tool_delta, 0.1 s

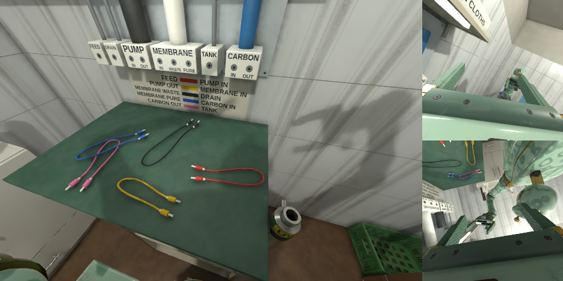R 180 -51 79, -88 47 7, -11 -6 -99, 110. L -45 -108 228, 92 -30 25, 16 -29 -94, 110. Base. Head 16 43. Camera 438, 0 68 73, 100 0 0

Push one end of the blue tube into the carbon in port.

R500500500 L461443490528476490500 B500500500
